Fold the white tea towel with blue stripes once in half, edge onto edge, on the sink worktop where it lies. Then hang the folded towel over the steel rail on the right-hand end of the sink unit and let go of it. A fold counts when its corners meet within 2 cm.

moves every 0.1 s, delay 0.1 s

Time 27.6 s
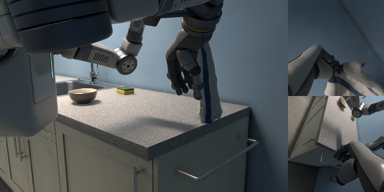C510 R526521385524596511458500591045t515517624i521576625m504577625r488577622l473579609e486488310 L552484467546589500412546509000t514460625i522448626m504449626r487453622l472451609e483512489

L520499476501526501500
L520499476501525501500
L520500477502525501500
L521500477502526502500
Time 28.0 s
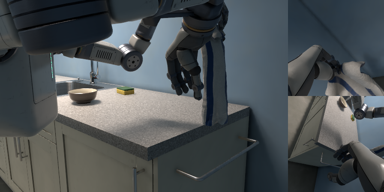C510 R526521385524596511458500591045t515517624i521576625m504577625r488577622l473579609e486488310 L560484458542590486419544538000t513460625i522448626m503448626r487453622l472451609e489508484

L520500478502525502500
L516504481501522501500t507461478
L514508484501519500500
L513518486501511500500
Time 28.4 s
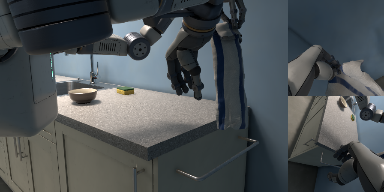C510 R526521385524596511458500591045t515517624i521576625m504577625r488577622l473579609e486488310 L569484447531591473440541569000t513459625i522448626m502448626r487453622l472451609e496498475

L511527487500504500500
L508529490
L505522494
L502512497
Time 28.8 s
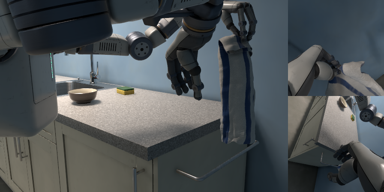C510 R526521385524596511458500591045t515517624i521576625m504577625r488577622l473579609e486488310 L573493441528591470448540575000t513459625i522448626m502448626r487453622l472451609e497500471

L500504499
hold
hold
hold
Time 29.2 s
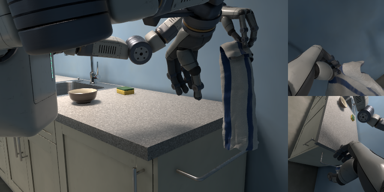C510 R526521385524596511458500591045t515517624i521576625m504577625r488577622l473579609e486488310 L574497440528591470447541575000t513459625i522448626m502448626r487453622l472451609e497502471

hold
hold
hold
hold
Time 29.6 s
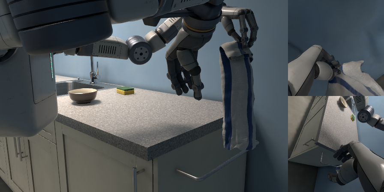C510 R526521385524596511458500591045t515517624i521576625m504577625r488577622l473579609e486488310 L574497440528591470447541575000t513459625i522448626m502448626r487453622l472451609e497502471

hold
hold
hold
hold
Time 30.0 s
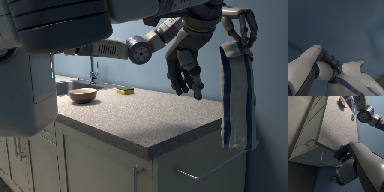C510 R526521385524596511458500591045t515517624i521576625m504577625r488577622l473579609e486488310 L574497440528591470447541575000t513459625i522448626m502448626r487453622l472451609e497502471

hold
hold
hold
hold
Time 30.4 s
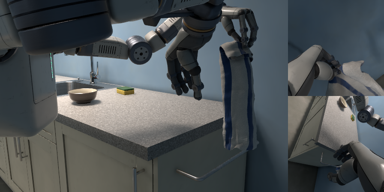C510 R526521385524596511458500591045t515517624i521576625m504577625r488577622l473579609e486488310 L574497440528591470447541575000t513459625i522448626m502448626r487453622l472451609e497502471

hold
hold
L491501507502498500500
L480502515503496501500
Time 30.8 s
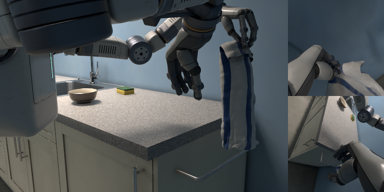C510 R526521385524596511458500591045t515517624i521576625m504577625r488577622l473579609e486488310 L574497440528591470447541575000t513459625i522448626m502448626r487453622l472451609e497502471

L472502521504494501500
L468503523505493502500
L467507523505493502500
L469513521505493502500
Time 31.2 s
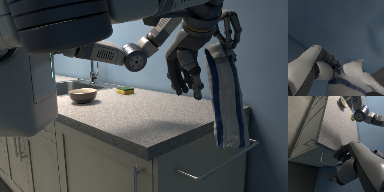C510 R526521385524597511458500591045t515517624i521576625m504577625r488577622l473579609e486488310 L563498448529593478441535572000t513459625i522448626m502448626r487453622l472451609e491510479

L477526515507494503500
L486537507508496505500
L494542501508498505500
L498544498507499504500
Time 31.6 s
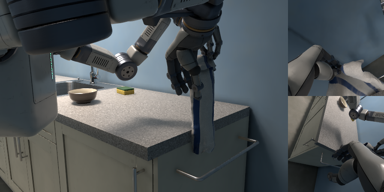C510 R526521385524597511458500591045t515517624i521576625m504577625r488577622l473579609e486488310 L552509455527596490433526570000t513459625i522448626m502448626r487453622l472451609e483518486

L499545498507499504500
L499544498507498504500
L499545499507499503500
L499542499506500502500
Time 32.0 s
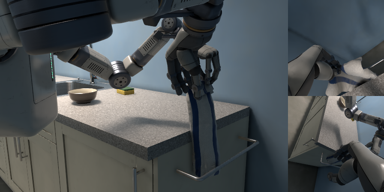C510 R526521385524597511458500591045t515517624i521576625m504577625r488577622l473579609e486488310 L552526455521598500431515570000t513459625i522448626m502448626r487453622l472451609e477526487

L499536500504500501500
L499527500503500501500
L500515500
hold
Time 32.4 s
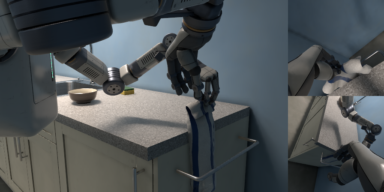C510 R526521385524596511458500591045t515517624i521576625m504577625r488577622l473579609e486488310 L551544455518598508430507571000t513459625i522448626m502448626r487453622l472451609e472531487

L500500500
hold
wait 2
L502510498500499500500
L506520493500499499500
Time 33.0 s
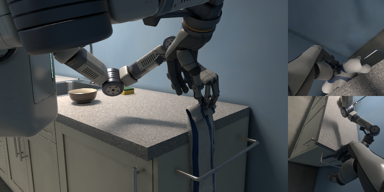C510 R526521385524596511458500591045t515517624i521576625m504577625r488577622l473579609e486488310 L551545455518598508430507571000t513459625i522448626m502448626r487453622l472451609e472531486

L515522483500499498500
L523517475500500496500
L528512470500500495500
L530510468500500495500
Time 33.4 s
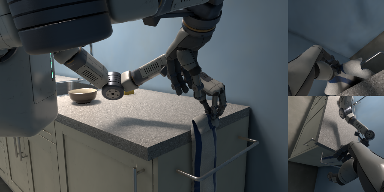C510 R526521385524596511458500591045t515517624i521576625m504577625r488577622l473579609e486488310 L557553449520598509429509570000t513459625i522448626m502448626r487453622l472451609e474534481

L530513468500499495500
L528518470500499494500
L526522471500500494500
L524525472499500494500
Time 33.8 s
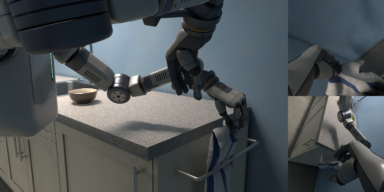C510 R526521385524596511458500591045t515517624i521576625m504577625r488577622l473579609e486488310 L570560436527596509429514569000t513459625i522448626m502448626r487453622l472451609e481535469

L522529474499499493500
L519531477499499493500
L515533481500499493500
L510534486500499494500
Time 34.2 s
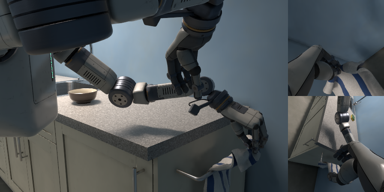C510 R526521385524596511458500591045t515517624i521576625m504577625r488577622l473579609e486488310 L580572425535593508430520569000t513459625i522448626m502448626r487453622l472451609e485536458

L505531491500499495500
L503525495499500496500
L501514498
L501505499500500499500
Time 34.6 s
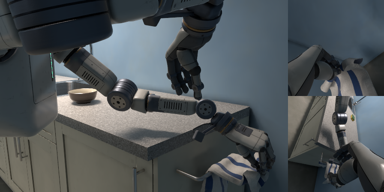C510 R526521385524596511458500591045t515517624i521576625m504577625r488577622l473579609e486488310 L584583421541591509431525568000t513459625i522448626m502448626r487453622l472451609e485537452

hold
L500499500
hold
hold
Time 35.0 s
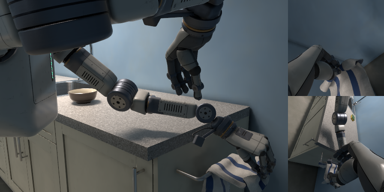C510 R526521385524596511458500591045t515517624i521576625m504577625r488577622l473579609e486488310 L584586420543590509432526568000t513459625i522448626m502448626r487453622l472451609e485537451

hold
hold
hold
hold
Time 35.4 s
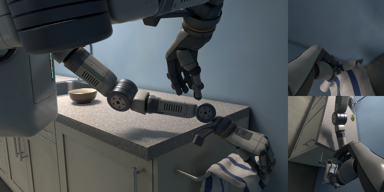C510 R526521385524596511458500591045t515517624i521576625m504577625r488577622l473579609e486488310 L584586420543590509432526568000t513459625i522448626m502448626r487453622l472451609e485537451

hold
L499501499t506466483i497520491m502508495r500497501l499497501
Lt503491495i499499499m501492499r499485502l497485503
Lt502520500i499476500m500479500r498469501l498471502
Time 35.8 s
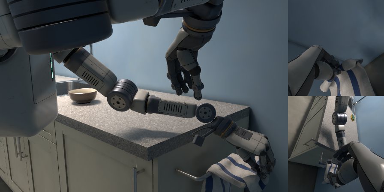C510 R526521385524596511458500591045t515517624i521576625m504577625r488577622l473579609e486488310 L584586420542590509431526568000t513459625i522448626m502448626r487453622l472451609e485537451

L500501499t502531501i499472500m501470500r500470500l500469500
Lt502537501i499474499m501474500l502479498
L500499500t500520499i500485498m501486499r502490498
L500497500t500507499i500493499r501494499l502494498
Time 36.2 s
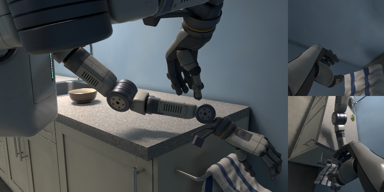C510 R526521385524596511458500591045t515517624i521576625m504577625r488577622l473579609e486488310 L584586420542590509432526568048t515484626i521422626m504420626r487421623l470419611e485537451

L500495500t499500500i500497500
L500488499
L500480496t500499500
L499471491
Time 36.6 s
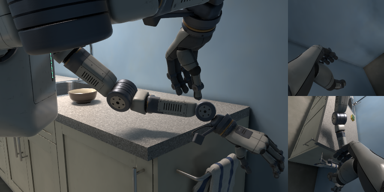C510 R526521385524597511458500591045t515517624i521576625m504577625r488577622l473579609e486488310 L584583420543590509432526568061t515491625i521415625m504415625r488415622l472413609e485537452

L496464486
L492459482
L488457479e503497503
L487456478e507491508
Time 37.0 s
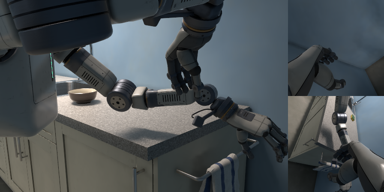C510 R526521385524597511458500591045t515517624i521576625m504577625r488577622l473579609e486488310 L582571415543590509432526568060t515491624i521415626m504415625r488415622l472413609e485537452

L487459479e510486508
L489467483e510486506
L492477487e507490502
L496487493
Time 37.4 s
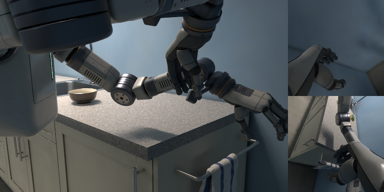C510 R526521385524596511458500591045t515517624i521576625m504577625r488577622l473579609e486488310 L577552405543590509432526568060t515491624i521415626m504415625r488415622l472413609e488532455

hold
hold
hold
hold
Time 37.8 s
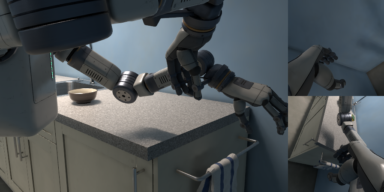C510 R526521385524596511458500591045t515517624i521576625m504577625r488577622l473579609e486488310 L576548403542590509432526568060t515491624i521415626m504415625r488415622l472413609e489531455

hold
hold
hold
hold
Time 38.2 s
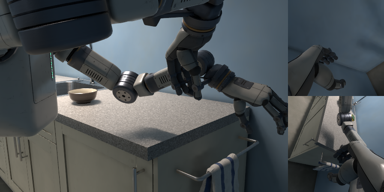C510 R526521385524597511458500591045t515517624i521576625m504577625r488577622l473579609e486488310 L576548403542590508432526568060t515491624i521415626m504415625r488415622l472413609e489531455

hold
hold
hold
hold
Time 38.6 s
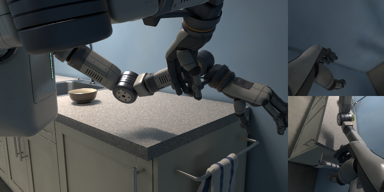C510 R526521385524596511458500591045t515517624i521576625m504577625r488577622l473579609e486488310 L576548403542590508432526568060t515491624i521415626m504415625r488415622l472413609e489531455

hold
hold
hold
hold
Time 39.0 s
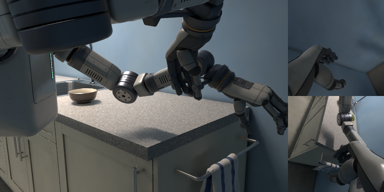C510 R526521385524596511458500591045t515517624i521576625m504577625r488577622l473579609e486488310 L576548403542590508432526568060t515491624i521415626m504415625r488415622l472413609e489531455

hold
hold
hold
hold
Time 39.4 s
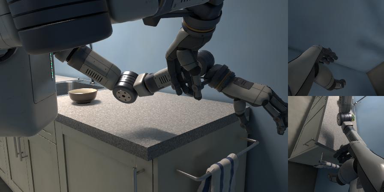C510 R526521385524596511458500591045t515517624i521576625m504577625r488577622l473579609e486488310 L576548403542590508432526568060t515491624i521415626m504415625r488415622l472413609e489531455

hold
hold
hold
hold
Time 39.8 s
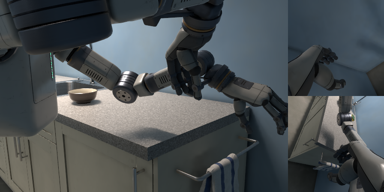C510 R526521385524596511458500591045t515517624i521576625m504577625r488577622l473579609e486488310 L576548403542590508432526568060t515491624i521415626m504415625r488415622l472413609e489531455

hold
hold
hold
hold
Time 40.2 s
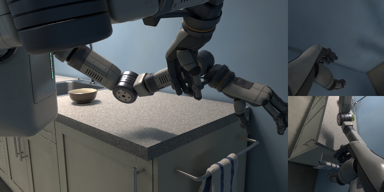C510 R526521385524596511458500591045t515517624i521576625m504577625r488577622l473579609e486488310 L576548403542590508432526568060t515491624i521415626m504415625r488415622l472413609e489531455

hold
hold
hold
hold
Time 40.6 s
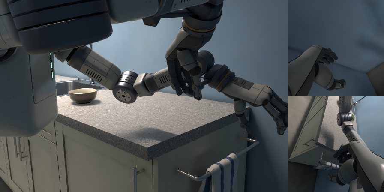C510 R526521385524596511458500591045t515517624i521576625m504577625r488577622l473579609e486488310 L576548403542590508432526568060t515491624i521415626m504415625r488415622l472413609e489531455

hold
hold
hold
hold
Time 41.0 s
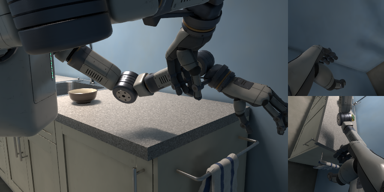C510 R526521385524596511458500591045t515517624i521576625m504577625r488577622l473579609e486488310 L576548403542590508432526568060t515491624i521415626m504415625r488415622l472413609e489531455

done
